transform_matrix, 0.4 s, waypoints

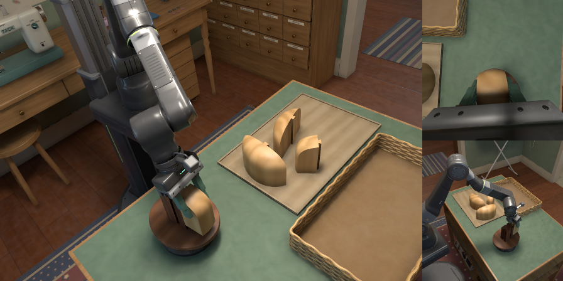R 595 -290 177, 35 1 -94, 2 -100 0, 52. Base. Camera 1012 -601 840, -53 51 -67, 77 62 -14
matrix: 0.938 0.018 0.346 0.595 0.016 -1.000 0.008 -0.290 0.346 -0.002 -0.938 0.177; gripper: 0.052
base: 0.000 0.000 0.000

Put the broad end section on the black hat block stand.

matrix: 0.938 0.019 0.347 0.595 0.020 -1.000 0.001 -0.289 0.347 0.006 -0.938 0.153; gripper: 0.067
